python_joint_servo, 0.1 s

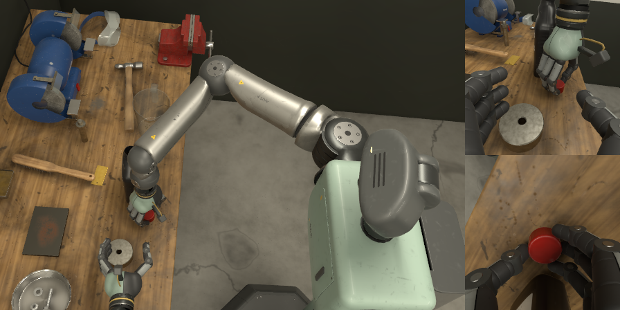R joints 90 39 -116 93 -65 -1 103, 532 -243 22, -1 0 -100, 76 65 -1, 32, tips 0 -23 144, 23 20 146, 0 27 147, -23 12 144. L joints 70 31 -109 83 8 29 157, 569 -89 120, 7 -97 -22, -100 -8 1, 81, tips 0 51 145, 23 -49 147, 0 -48 147, -23 -48 147. Torso joints 853. Camera 424 362 1335, -9 -53 -84, -99 -2 12
right.servo_j([1.576, 0.676, -2.018, 1.627, -1.130, -0.020, 1.803])
right.gripper.move(0.032)
right.move_thumb(0.000, -0.023, 0.144)
right.move_index(0.023, 0.020, 0.146)
right.move_middle(0.000, 0.027, 0.147)
right.move_ring(-0.023, 0.012, 0.144)
left.servo_j([1.224, 0.540, -1.900, 1.452, 0.134, 0.503, 2.735])
left.gripper.move(0.081)
left.move_thumb(0.000, 0.051, 0.145)
left.move_index(0.023, -0.049, 0.147)
left.move_middle(0.000, -0.048, 0.147)
left.move_ring(-0.023, -0.048, 0.147)
torso.move(0.853)

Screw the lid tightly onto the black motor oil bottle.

right.servo_j([1.580, 0.677, -2.015, 1.631, -1.135, -0.018, 1.806])
right.gripper.move(0.018)
right.move_thumb(0.000, -0.007, 0.139)
right.move_index(0.023, 0.010, 0.143)
right.move_middle(0.000, 0.010, 0.143)
left.gripper.move(0.082)
left.move_thumb(0.000, 0.052, 0.145)
left.move_middle(0.000, -0.049, 0.147)
left.move_ring(-0.023, -0.049, 0.147)
